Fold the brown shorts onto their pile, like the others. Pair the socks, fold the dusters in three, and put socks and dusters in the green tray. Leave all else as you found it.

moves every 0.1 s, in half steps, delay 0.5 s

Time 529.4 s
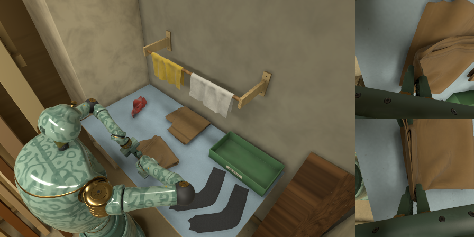C545 R450776420499592540568471567008e498702349 L431776445540591499568471567006e359714498

hold
hold
hold
R502498499
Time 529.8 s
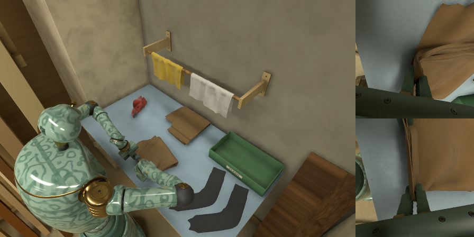C545 R448779418499592540569472567008e498704349 L429779444540592498568472567006e359716497

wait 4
R495502494 L493504495501500502510
R490504490500500500531 L490506490501500502533
R488500489 L490500490
R490492490498500501525 L491492492498500501510
R493484491497500502500 L489484493497500502500
R494478492492500503503 L491478495495500507503
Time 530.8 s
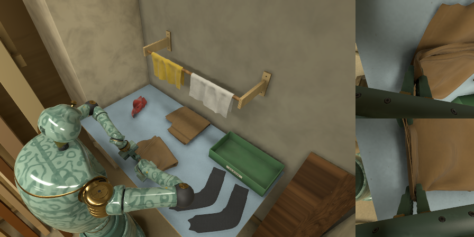C545 R448779418499592540569472567008e498704349 L429779444540592498568472567006e359716497

R494470489491500505500 L489468496495500509500
R496460488491500507503 L488460497495500509503
R500450487491502507500e505456491 L487450500495500509500
R500444487489500506500 L487444500495500509500
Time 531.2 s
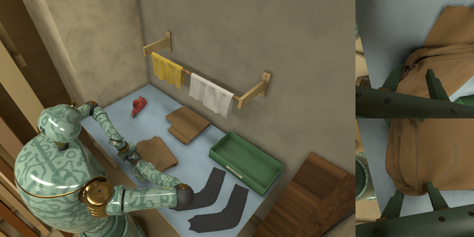C545 R446779416498592539569473567048e498705348 L427779442539592498569472567048e359716497

R501450489491500505500 L488450502495498509500
R501462492 L491462502
R501478494497500502500 L496478501498500504500
hold
